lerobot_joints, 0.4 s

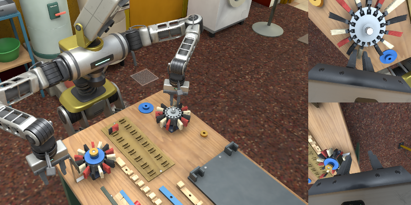R joints 127 67 -116 87 -77 99 21, 439 -420 187, 0 0 -100, -6 -100 0, 50. L joints 114 56 -115 124 -82 79 14, 362 213 79, 0 0 -100, -77 -64 0, 18. Torso joints 396. Base. Camera 1052 -566 1010, -54 51 -67, 67 74 2
{"right_j1.pos": 126.7, "right_j2.pos": 66.7, "right_j3.pos": -116.2, "right_j4.pos": 86.8, "right_j5.pos": -76.6, "right_j6.pos": 98.7, "right_j7.pos": 21.3, "right_grip.pos": 46, "left_j1.pos": 114.1, "left_j2.pos": 55.9, "left_j3.pos": -115.3, "left_j4.pos": 123.6, "left_j5.pos": -81.5, "left_j6.pos": 78.6, "left_j7.pos": 13.7, "left_grip.pos": 16, "t1.pos": 396.3, "forward.pos": 0.0, "left.pos": 0.0, "turn_left.pos": 0.0}

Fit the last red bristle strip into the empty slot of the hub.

{"right_j1.pos": 126.7, "right_j2.pos": 66.8, "right_j3.pos": -116.2, "right_j4.pos": 86.8, "right_j5.pos": -76.6, "right_j6.pos": 98.7, "right_j7.pos": 21.3, "right_grip.pos": 46, "left_j1.pos": 115.3, "left_j2.pos": 56.1, "left_j3.pos": -114.3, "left_j4.pos": 123.4, "left_j5.pos": -79.9, "left_j6.pos": 80.0, "left_j7.pos": 13.4, "left_grip.pos": 21, "t1.pos": 396.3, "forward.pos": 0.0, "left.pos": 0.0, "turn_left.pos": 0.0}
